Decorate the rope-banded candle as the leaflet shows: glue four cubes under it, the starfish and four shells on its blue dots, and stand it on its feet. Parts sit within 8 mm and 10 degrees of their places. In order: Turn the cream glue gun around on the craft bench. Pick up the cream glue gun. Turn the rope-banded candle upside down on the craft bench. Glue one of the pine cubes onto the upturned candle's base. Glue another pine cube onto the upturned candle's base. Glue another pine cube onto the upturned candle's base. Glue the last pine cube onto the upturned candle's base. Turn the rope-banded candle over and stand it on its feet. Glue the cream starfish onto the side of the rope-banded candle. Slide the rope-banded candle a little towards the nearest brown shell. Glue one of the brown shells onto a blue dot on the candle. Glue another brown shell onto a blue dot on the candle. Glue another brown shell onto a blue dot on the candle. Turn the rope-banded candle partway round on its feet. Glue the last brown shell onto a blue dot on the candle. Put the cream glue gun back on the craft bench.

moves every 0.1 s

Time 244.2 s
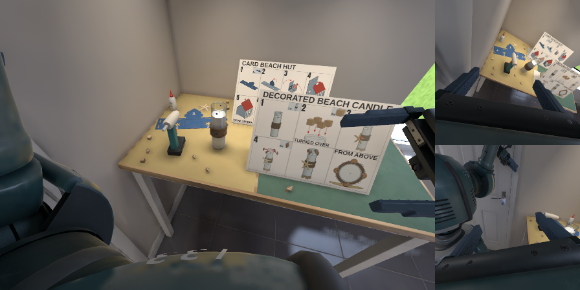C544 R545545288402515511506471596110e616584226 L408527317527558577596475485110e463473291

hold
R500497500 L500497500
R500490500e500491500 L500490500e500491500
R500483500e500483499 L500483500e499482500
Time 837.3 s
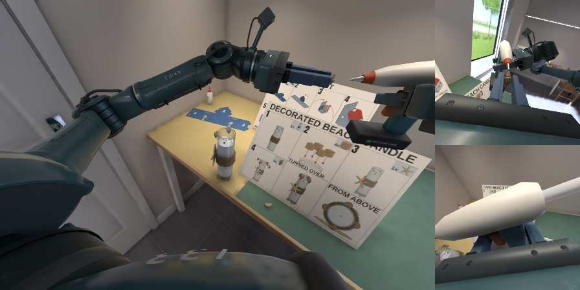C544 R589547329517542589598500481056e623562232 L553536328592503462462499408016e433559331

L513500493
hold
hold
hold
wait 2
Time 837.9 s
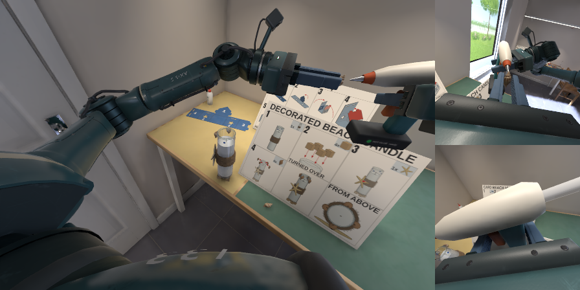C544 R589547329517542589598500481056e623562232 L556536327592503461461500408016e436560332

B500498501
B499494503
B498490505
L501499499 B497485507
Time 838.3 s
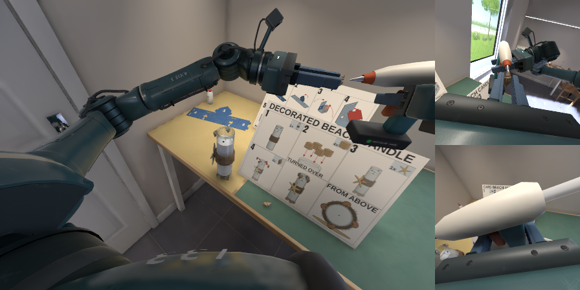C544 R589547329517542589598500481056e623562233 L556536327592503461461500408016e436560332

B496481510
B495478512
B495475513
B494471514
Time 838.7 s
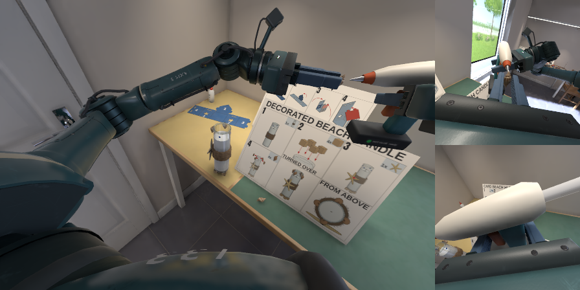C544 R589547329517542589598500481056e623562233 L556536327592503461461500408016e436560333

B494468516
B493465518
B493464519
B493462519
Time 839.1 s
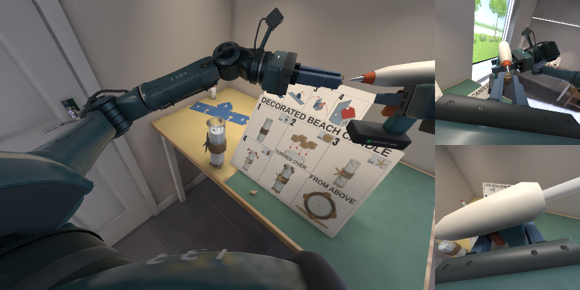C544 R589547329517542589598500481056e622562233 L556536327592503461461500408016e435560333

B493462519
B492461520
B492461520
B492461520
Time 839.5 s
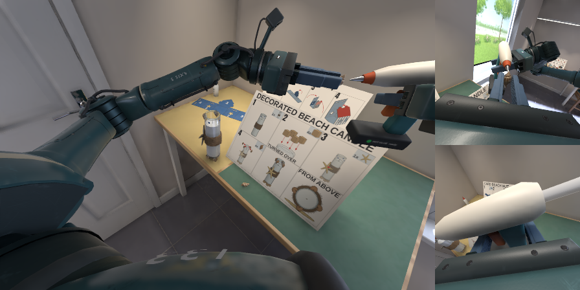C544 R589547329517542589598500481056e622562233 L556536327592503461461500408016e435560334

B493462519
B493463519
B493465518
B494467517
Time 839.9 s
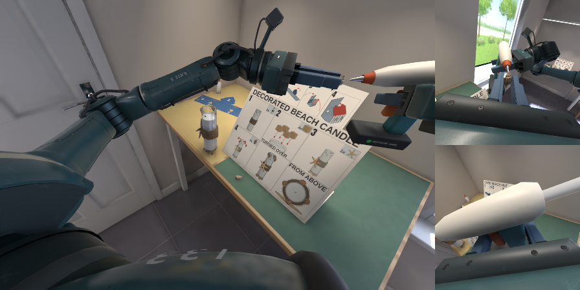C544 R589547329517542589598500481056e622562233 L556536327592503461461500408016e435560333

B494470515
B495473514
B495477512
B496481510
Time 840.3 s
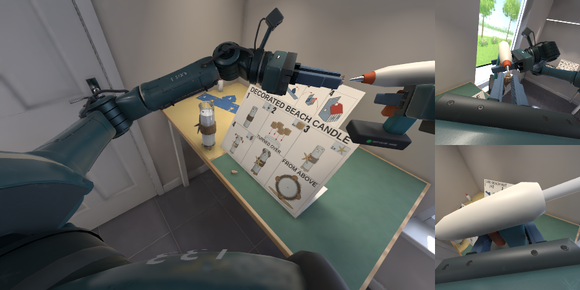C544 R589547329517542589598500481056e622562233 L556536327592503462462500408016e435560333

B497484508
B498488506
B498492504
hold
